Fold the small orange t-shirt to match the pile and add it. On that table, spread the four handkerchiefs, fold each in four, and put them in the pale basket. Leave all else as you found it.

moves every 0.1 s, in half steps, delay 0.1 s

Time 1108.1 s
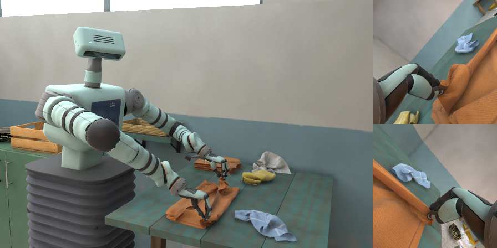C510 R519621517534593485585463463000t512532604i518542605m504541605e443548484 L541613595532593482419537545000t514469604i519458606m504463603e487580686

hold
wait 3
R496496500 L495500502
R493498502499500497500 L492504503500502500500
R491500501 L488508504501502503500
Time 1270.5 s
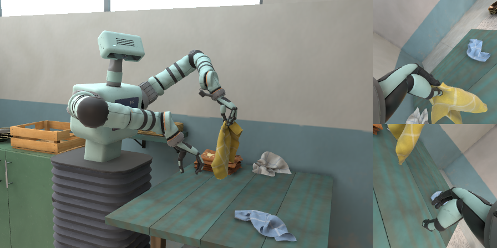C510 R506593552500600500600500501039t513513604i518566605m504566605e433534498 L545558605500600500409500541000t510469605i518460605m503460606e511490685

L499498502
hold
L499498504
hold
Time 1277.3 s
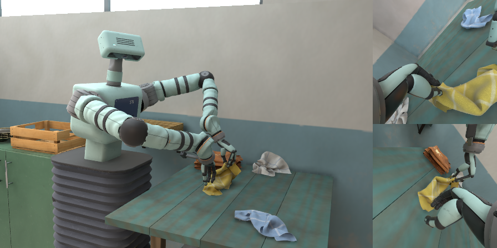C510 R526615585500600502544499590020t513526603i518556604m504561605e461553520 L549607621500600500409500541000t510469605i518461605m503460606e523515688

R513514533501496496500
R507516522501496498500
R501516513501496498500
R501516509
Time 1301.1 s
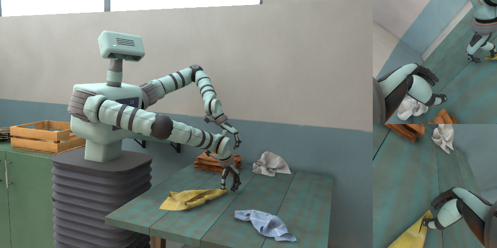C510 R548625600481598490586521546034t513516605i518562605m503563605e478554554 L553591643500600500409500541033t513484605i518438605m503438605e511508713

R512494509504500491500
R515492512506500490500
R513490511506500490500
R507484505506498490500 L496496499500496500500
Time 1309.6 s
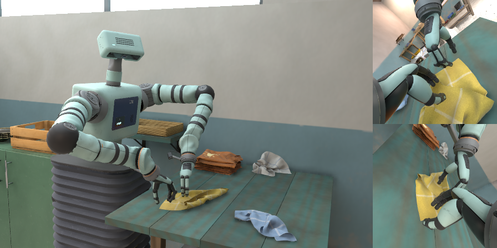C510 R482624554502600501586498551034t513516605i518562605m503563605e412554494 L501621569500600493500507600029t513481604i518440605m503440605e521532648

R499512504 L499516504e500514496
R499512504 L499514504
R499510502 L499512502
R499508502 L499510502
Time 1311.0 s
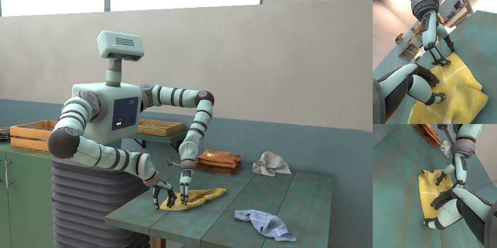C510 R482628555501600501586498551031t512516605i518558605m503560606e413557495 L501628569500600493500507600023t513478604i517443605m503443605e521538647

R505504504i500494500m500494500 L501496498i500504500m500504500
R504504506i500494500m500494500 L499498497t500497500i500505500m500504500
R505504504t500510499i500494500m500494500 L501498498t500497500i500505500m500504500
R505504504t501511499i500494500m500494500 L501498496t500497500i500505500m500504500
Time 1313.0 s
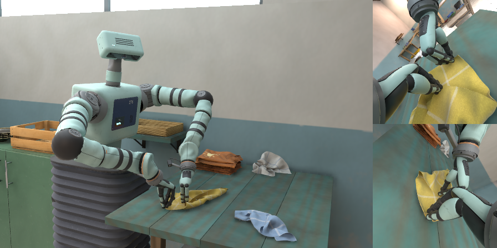C510 R485628556501600501586498551000t511530606i518539604m504537605e415558496 L501628566500600493500507600000t511459604i518463604m503463605e520537645

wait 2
Lt507465477
R499504502
R499502502 L502494501
R502498501 L501488503t507466477
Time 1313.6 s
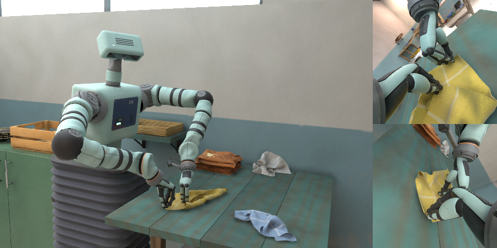C510 R485628556502600501586498551000t510531606i518538604m503537605e415558496 L502627566500600493500507600000t511458604i518463604m503463605e520537645

R502492501497500501500 L498484506502500501500
R499486502 L497480507
R497482503 L497478507503500499500
R497480503500500500500 L496476509504500500500
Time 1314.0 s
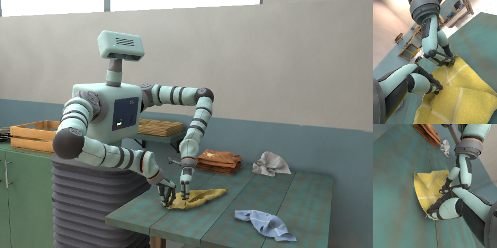C510 R485626556501600500586499551000t511534606i518538604m503539606e415557495 L502624567500600495500505600000t511458603i518463604m503463605e520532645

R499480504 L498476512t501505501i500496502m500496501
R499480502499500502500 L499474513502498501500t500505501i501495502
R498482499499502502500 L500474517502496501500t500505500m500496500
R496480499500504500500 L500472522503494499500t499503500
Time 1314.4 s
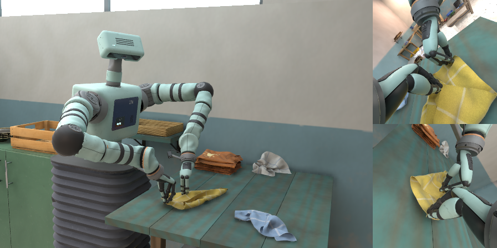C510 R485622556500600500586500551000t511534606i518538604m503539606e415554495 L501618569500600497498503600000t512460604i519457606m503460605e520526646

R494478500500504500500 L501468524503492499500t499504500m499497501
R494480498500504500500 L502468529504492501500t499502500i500501500m499498501
R493480497 L501468535504494501500
R493480497500504500500 L500468534503494499500t500501500i500501500e498462521
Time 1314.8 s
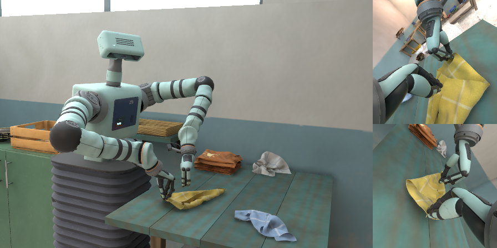C510 R483618555500600500587500548000t511534606i518538604m503539606e414551494 L502612576500600499493501600000t511461603i519458606m503460605e521519651

R494484498 L500474528502494501500
R496490500 L501482520i500501500
Lt499501500
R499496502
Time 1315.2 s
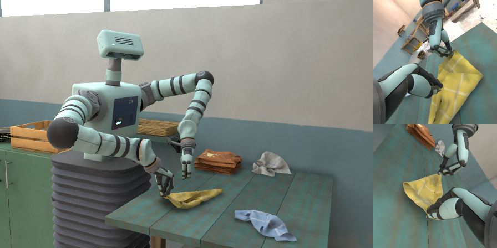C510 R483616554500600500588500547000t511534606i518538604m503539606e412549494 L502608580500600500490500599000t511461602i520458606m503460605e520515654

hold
Lt499501500i500501500
hold
L499496504
L499496504
Lt499501499i501500500
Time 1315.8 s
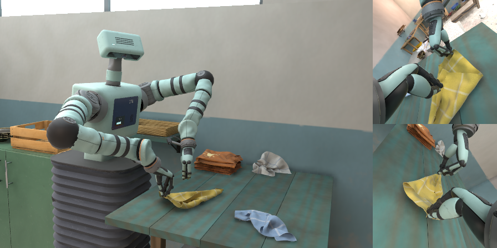C510 R483616554500600500588500547000t511534606i518538604m503539606e412549494 L502608580500600500490500599000t512461602i520459605m503460605e520514654

Lm499498501
hold
R499496504 Lt499500500
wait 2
R499498502502502494500 L496498499t499505501i501496501m500496501
R497500501505502487500 L494498493498504499500t499515502i501487503m499488502
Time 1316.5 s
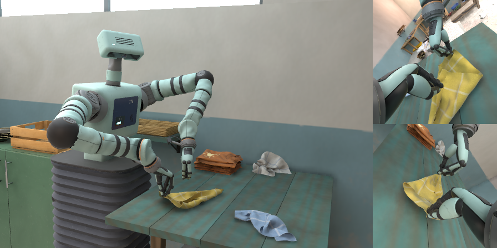C510 R483616554502600501588498547000t511534606i518538604m503539606e412549494 L502608579500600500490500599000t511462602i521459605m502457606e520515653

R494502500511500478500 L493500491498508499500t500521501i501481502m500483500
R491502501515500474500t508543474 L490502487498508499500t501517501i500481501m501486500
R491502501515500472500 L489504485498508499500i500488499m501491499
R491504501513500471500 L491506484498508499500i499492499
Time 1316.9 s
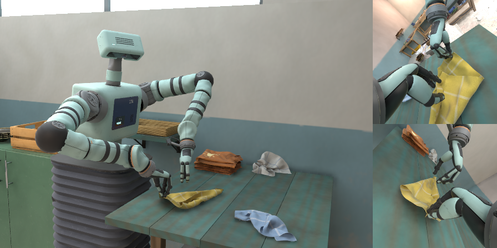C510 R482617554520597511586477545000t511534606i518538604m503539606e401554494 L500609576500600499496501600029t511482603i521441608m502440606e520516651

R493504502513500471500 L493508484496510500500i498498498m501498499
R496504500515500472500 L491508486496510500500t501500501m501500500
R496504500513500477500 L491510486498508499500i498501499
R494504500508500484500 L491514484498506499500
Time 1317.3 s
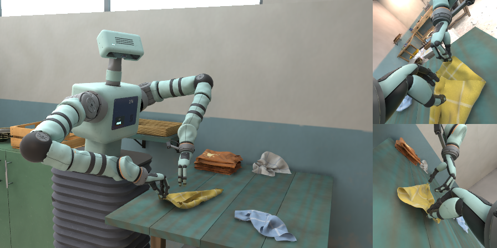C510 R482618554538590521579456542000t511534606i518537604m503539606e389563497 L499612572500600497503503600032t512483604i519439606m503439606e519519647

R496504500504500489500m502486491 L492520482500504500500t501499500i499501499
R497502501502500494500 L492526482500504500500
R499500502501500496500 L493526484
R499500504501500496500 L497524490498502499500
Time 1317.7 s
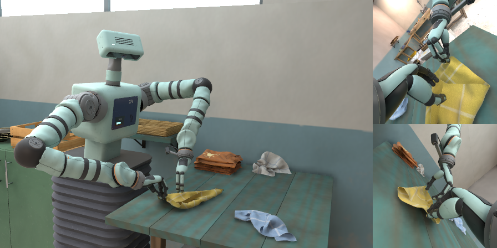C510 R481619554543587523577451541000t511534606i518538604m503539606e386566499 L497617567500600497506503600030t512482604i518440605m503439606e518524643

L497522497
L497518501
L499516504
L499516504
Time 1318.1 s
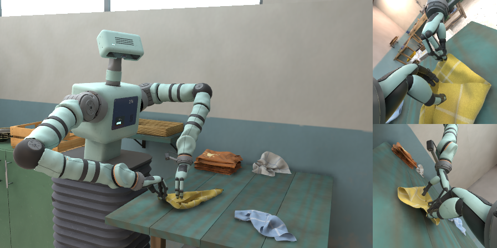C510 R481619554544587523576450541000t511534606i518538604m503539606e385567500 L497623567500600496507504600030t513482604i518440605m503439606e518530642

L499516502
L499514502
L499512502
L499512502
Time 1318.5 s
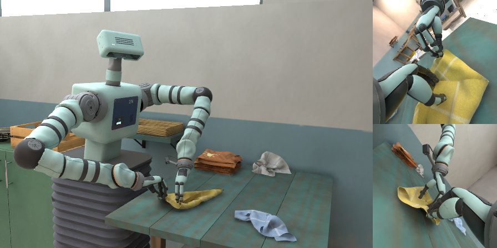C510 R481619554544587523576450541000t511534606i518538604m503539606e385567500 L497626567500600496507504600030t513482604i518440605m503439606e519534642

L499508502
L499504502
hold
Lm500500499
hold
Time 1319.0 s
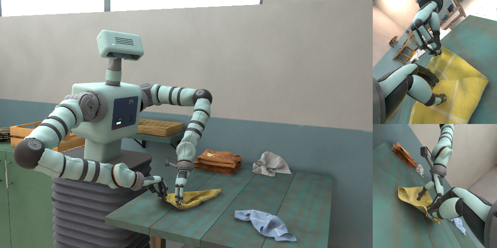C510 R481619554544587523576450541000t511534606i518538604m503539606e385567500 L497628567500600496507504600030t513482604i518440605m503439606e519535642

Li500500501
hold
Lt500497500i500502500m500503500
L497500501t500496500i500506500m500504500
L498500499m500504500
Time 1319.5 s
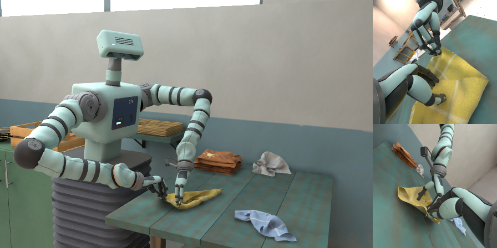C510 R481619554544587523576450541000t511534606i518538604m503539606e385567500 L497628566500600496507504600028t513481604i518441605m503441605e519535642

L499500497t500496500i500505500m500504500
L499500497t500496500i500506499m500504500
L499500497t500496500i500506499m500504500
L499500497t500496500i500505500m500504500
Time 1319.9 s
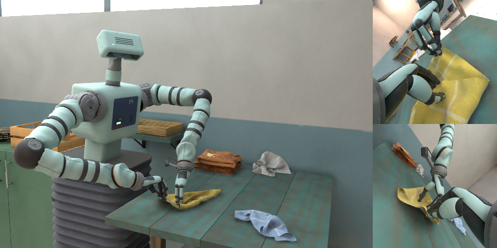C510 R481619554544587523576450541000t511534606i518538604m503539606e385567500 L497628565500600496507504600019t512478604i518447605m503446605e518535641

L499500497t500496500i500504500m500504500
L499500497t500495500i500504500m500504500
L499500497t500495500i500505500m500504500
L499500497t500495500m500504500
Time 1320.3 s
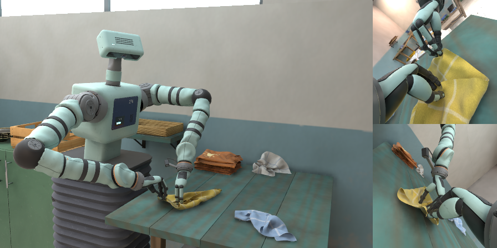C510 R481619554544587523576450541000t511534606i518538604m503539606e385567500 L497628564500600496507504600011t512474605i518452605m503451605e517535640

L499502497t500494500i500505500m500505500
L499502497t500493499i500505499m500505500
Li500506499m500505500
Lt501498499m500505500
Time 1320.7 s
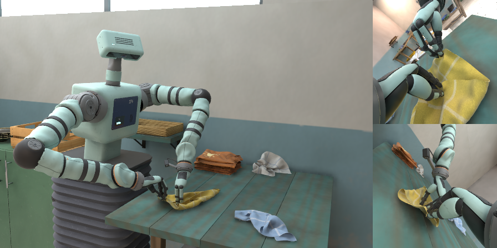C510 R481619554544587523576450541000t511534606i518538604m503539606e385567500 L497628563500600496507504600001t512471605i518458605m503456605e517535639

Li499504499m500505500
Lt501488496i499506498m501504498
Lt503473488i498514493m501508495
Lt505463478i497521486m501511492
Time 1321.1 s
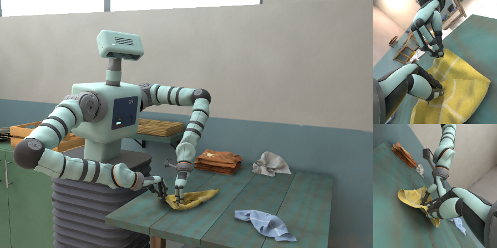C510 R481619554544587523576450541000t511534606i518538604m503539606e385567500 L497628563500600496507504600000t513468604i518462604m503460605e517535639

Lt506465478i497522485
Lt507470480i497521486
Lt507471481i497520487
L499496504
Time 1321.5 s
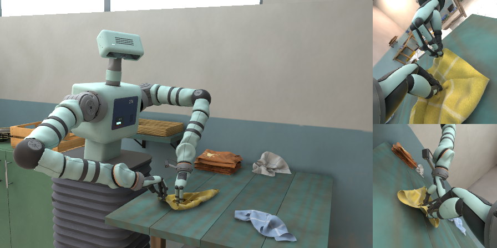C510 R481619554544587523576450541000t511534606i518538604m503539606e385567500 L497628563500600496507504600000t511460602i518463603m504461604e517535639

L499494504i497520487
L499488504
L499482504
L500480506
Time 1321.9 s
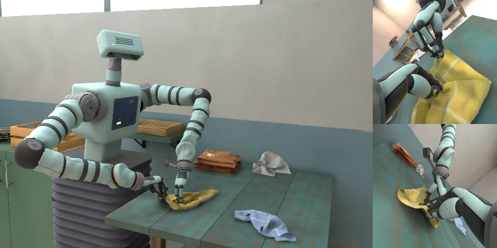C510 R481619554544587524576450541000t511534606i518538604m503539606e385567500 L497626564500600496507504600000t511460602i518463603m504461604e517534639

L500478506
L501476509
L500474511
L500474511t506472482i497519488m500509494
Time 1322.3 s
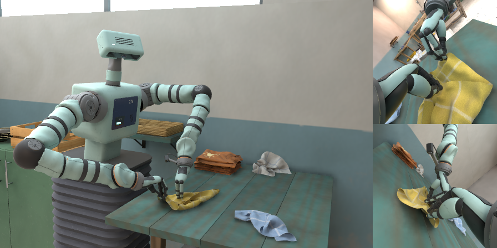C510 R481619554544587524576450541000t511534606i518538604m503539606e385567500 L497622565500600496507504600000t511460602i518463603m504461604e518529641

L501474515502496501500t504479487i499514492m500506496
L501472520502492501500t502486492i500509496m499504498e500468506
L501470524502490501500t501494496i501504499m498501500e502468511
L503470531504488500500t501502499i504499501m498498502e504468519
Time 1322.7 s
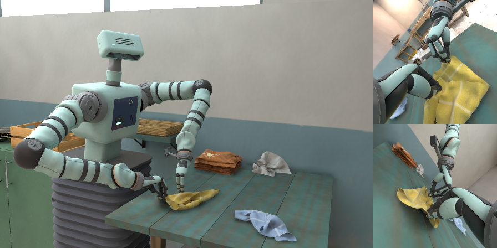C510 R481619554544587523576450541000t511534606i518538604m503539606e385567499 L497616569500600497501503600000t509461601i516463604m502460604e518523644

L505468536504490500500t501504500i505496502m500497502
L505468536502492501500
L503474531502492501500m500498501
L500482522
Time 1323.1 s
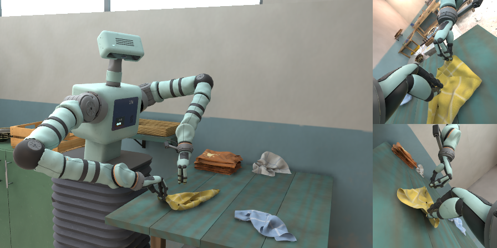C510 R481619554544587523576450541000t511534606i518538604m503539606e385567499 L499610576500600499494501600000t510464601i521459605m502458606e520517650

L500492511t500491496i498507497m500504498
Lt502478488i497516492m501509495
Lt504472482i496520488m501511493
Lt502481489i499513493m502508495
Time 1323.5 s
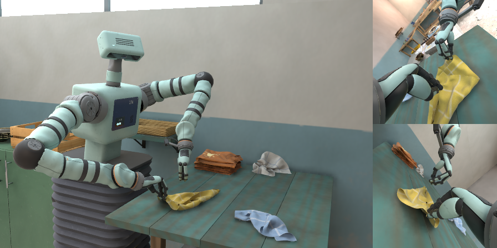C510 R481619554544587524576450541000t511534606i518538604m503539606e385567499 L499609577500600500494500600000t510457598i516465602m502458606e520516651

L498498499t501488493i502508497m501507496
L494500493500504500500t498501498i503494503m499497499
L491502486503512499500t499522504i505478505m500485501
L489506479503518499500t497531505i504467505m499479501
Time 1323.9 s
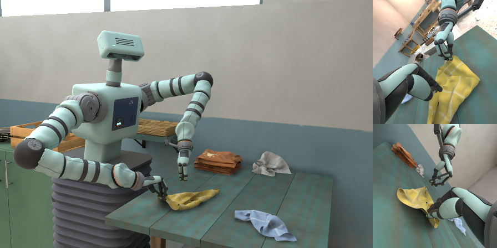C510 R481619554544587523576450541000t511534606i518538604m503539606e385567499 L498610575500600501498499600000t508460598i517461604m501452606e518515648

L489512474502520501500i505475503m500484501
L491514479504520500500t501515502i501486499m501490500
L491516484503518499500t503506501m502496499
L492520486500510500500t503502501i498498499
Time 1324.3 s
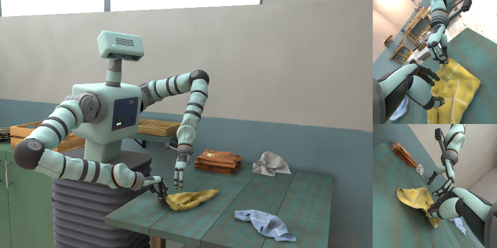C510 R481619554544587523576450541000t511534606i518538604m503539606e385567499 L496614570501600503513497599040t508487603i521435606m502435606e513514638

L495526490t502500501
L497528492t502499501m501500500
L498526495i499501500
L498522499
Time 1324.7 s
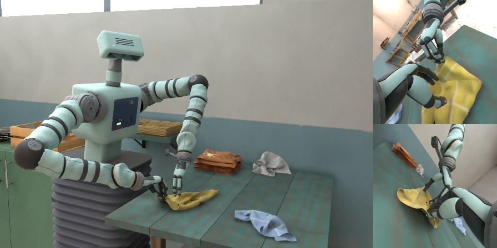C510 R481619554544587523576450541000t511534606i518538604m503539606e385567499 L496620567500600503514497599040t511487604i519435606m503435606e513521635

L499518502t501499500
L499518504
L499516504
L499514502t501500500i499500499
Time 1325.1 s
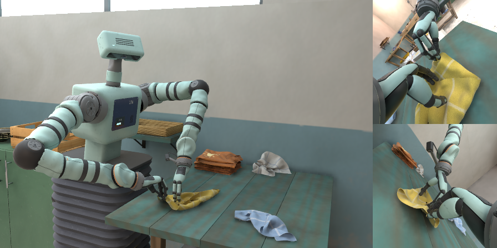C510 R481619554544587523576450541000t511534606i518538604m503539606e385567499 L495625567500600503514497599039t511486604i519435606m503435606e514526636

L499514502
L499512502
L499508502
L499506504
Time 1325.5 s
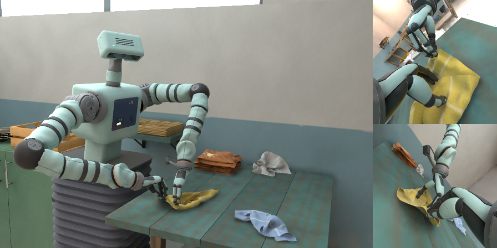C510 R481619554544587523576450541000t511534606i518538604m503539606e385567499 L496628567500600503514497599039t512486604i518435605m503435605e515529636

hold
hold
L499504502t501499500i500501500m500501500
L498504499t501495500i500504500m500505500
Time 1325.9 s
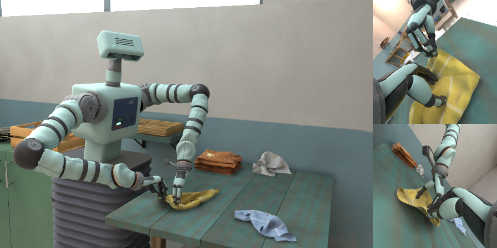C510 R481619554544587523576450541000t511534606i518538604m503539606e385567499 L495628567501600502514498599038t512486604i518436605m503436605e515530636

L498504499
L498504499t500496500i500504500m500504501
Lt500496500i500504500m500503501
L499502502m500503501
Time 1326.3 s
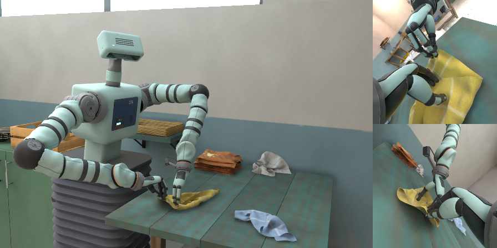C510 R481619554544587523576450541000t511534606i518538604m503539606e385567499 L495628566501600502514498599028t513481604i518441605m503441604e514530635

L500504500t500496501i500503501m500504501
L498504499t500496500i500503500
L498502499t500495500i500504501m500504501
L500504500t500495499i500504500m500504500
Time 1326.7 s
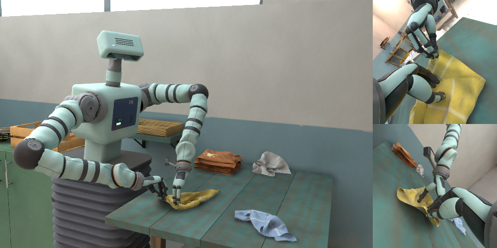C510 R481619554544587523576450541000t511534606i518538604m503539606e385567499 L495628565501600502514497599019t513477605i518445605m503446605e514529634

L500504500t500496500i500504500m500504500
L497504501t500496500i500505500m500504501
L497502501m500503501
L499502502t500496500i500504500m500504501
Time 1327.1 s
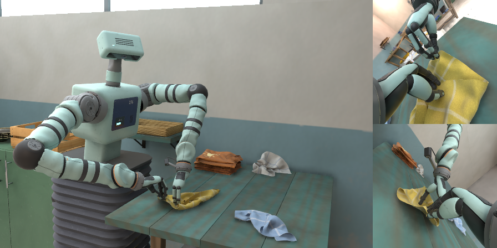C510 R481619554544587523576450541000t511534606i518538604m503539606e385567499 L495628564500600503514497599009t513472604i518451605m503451605e513529633

L499504502t499496500i500505500m500504500
Lt499495500i500505500m500504500
Lt500495500i500505500m500504501
Lt500494500i500505500m500504501
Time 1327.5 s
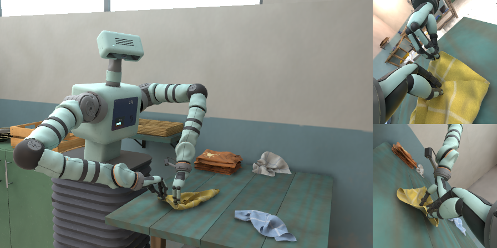C510 R481619554544587523576450541000t511534606i518538604m503539606e385567499 L495628563501600503514497599000t512468605i518455606m504456605e513529632

Lt500494500i500506499m500505500
Lt500493499i500505498m500505500
Lt501489497i499507498m500502499
Lt503476489i498515493m501506496
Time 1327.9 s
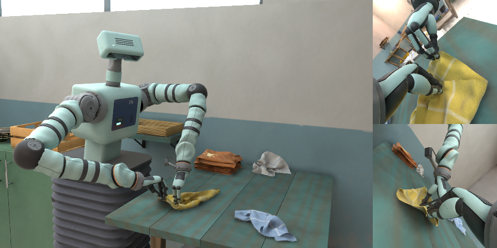C510 R481619554544587523576450541000t511534606i518538604m503539606e385567499 L495628564501600503514497599000t512465605i518459605m503461605e512529632

Lt506465478i497523486m501510493
Lt507463475i496526484m501511493
L499500502
L499496502t507467477m501511493
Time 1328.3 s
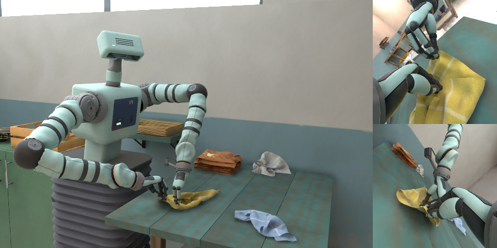C510 R481619554544587524576450541000t511534606i518538604m503539606e385567499 L495628564501600503514497599000t511458603i518463604m503461604e512529632

L501490503t507467478
L500482504497500501500
L498476506496500500500
L498474506
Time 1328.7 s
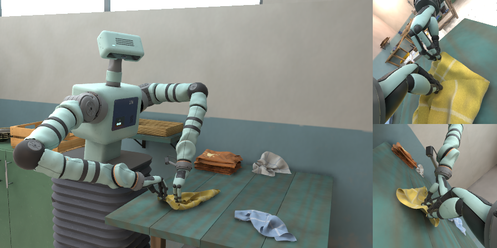C510 R481619554544587523576450541000t511534606i518538604m503539606e385567499 L495625564500600502514498599000t511458603i518463604m503461604e514527634

L500474506497498501500
L502474507497496501500
L502472511498492499500t501505501i500496501m500497501
L503470520498486499500
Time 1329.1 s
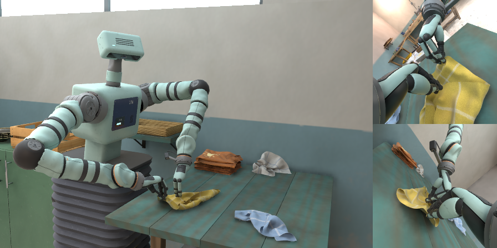C510 R481619554544587524576450541000t511534606i518538604m503539606e385567499 L496620565500600500510500599000t511459603i518461604m503461604e515524637

L504468529500482500500t502495498i499503499m500501500
L504468538500482500500t503482491i498513494m500505497e514480536
L506470539500484500500t502489494i499509496m500503498
L505476532500488500500t501500499i501501500m500499500
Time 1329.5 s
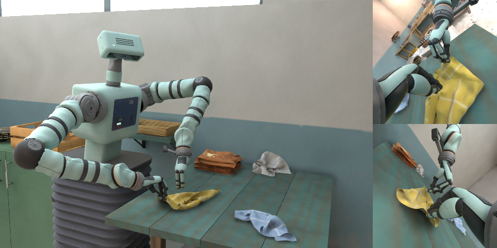C510 R481619554544587524576450541000t511534606i518538604m503539606e385567499 L497613572501600500497501600000t510458602i518461604m502460604e519520646

L502482522501492503500t501503500i501498501m501499501
L501490513t500501500m500499501
L500496506500498500500t500502500i500499500
L499498502i501500500
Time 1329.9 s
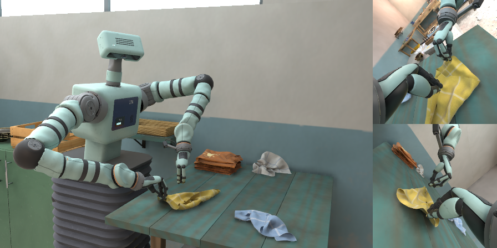C510 R481619554544587524576450541000t511534606i518538604m503539606e385567499 L497611575500600500493500600000t511460602i519459605m503459605e520519649

hold
Lt499500500
R499496502499500502500 L503492510t499504500i501497501m499496501
R499492502499500504500 L512486520t499515501i501487503m498487502
R503484503496500505500 L521478534t499525501i501476502m499477502
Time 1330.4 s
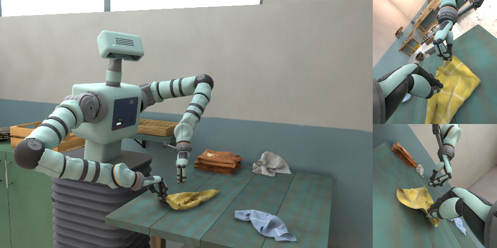C510 R481619554543587523577451541000t511534606i518538604m503539606e386566499 L498610576500600500493500600000t511462602i520458606m502458605e520518651

R505480504495500507500 L528470545t500524501i501477501m500483500
R505474504495500509500 L532466549i500483499m501486499
R505470504495500509500 L534468550t501507500i498494498m501493499
R507468505495500509500 L535470548t501502501m501496500
